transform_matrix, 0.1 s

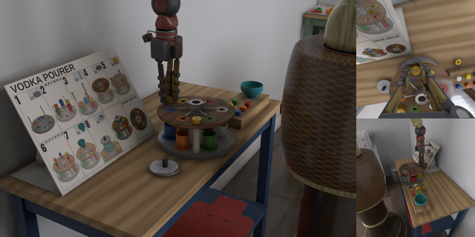R 550 8 955, 0 -1 -100, -31 -95 1, 25. Camera 37 1176 1448, 35 -84 -41, -93 -38 -1
matrix: 0.951 -0.309 -0.001 0.550 -0.309 -0.951 -0.007 0.008 0.001 0.007 -1.000 0.955; gripper: 0.025

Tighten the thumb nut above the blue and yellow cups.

matrix: 0.656 -0.755 -0.006 0.548 -0.755 -0.656 -0.006 0.009 0.001 0.008 -1.000 0.956; gripper: 0.022
